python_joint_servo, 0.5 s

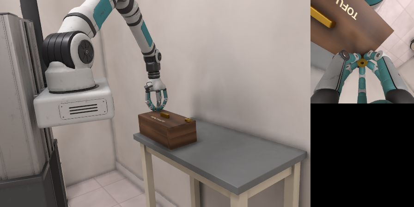R joints -55 48 91 -1 42 -37, 401 478 116, 0 -1 -100, -3 100 -1, 21, tips 0 -19 146, 19 -6 146, 11 15 145, -11 14 145, -18 -5 146. Torso joints 751. Base. Camera 136 -840 463, 19 95 -24, 97 -21 -8
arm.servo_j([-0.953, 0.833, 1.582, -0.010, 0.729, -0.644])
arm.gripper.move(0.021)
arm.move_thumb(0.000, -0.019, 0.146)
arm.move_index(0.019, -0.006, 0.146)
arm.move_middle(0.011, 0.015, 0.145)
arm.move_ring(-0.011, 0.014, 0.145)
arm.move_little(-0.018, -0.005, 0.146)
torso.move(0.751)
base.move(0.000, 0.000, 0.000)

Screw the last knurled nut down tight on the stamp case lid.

arm.servo_j([-0.952, 0.831, 1.584, -0.001, 0.728, 0.409])
arm.gripper.move(0.006)
arm.move_thumb(0.000, -0.011, 0.142)
arm.move_index(0.006, -0.002, 0.139)
arm.move_middle(0.003, 0.005, 0.139)
arm.move_ring(-0.003, 0.005, 0.139)
arm.move_little(-0.002, -0.003, 0.138)
